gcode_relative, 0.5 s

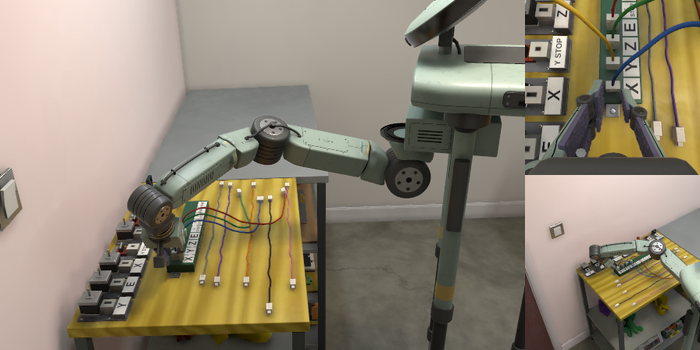R 733 325 53, 17 -53 -83, -95 -30 0, 23. Base. Camera 150 1279 754, 31 -85 -42, -95 -32 -5

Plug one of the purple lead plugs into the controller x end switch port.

G91 G1 X-1.6 Y4.0 Z12.2 A0.1 B0.0 C0.4 S26.8
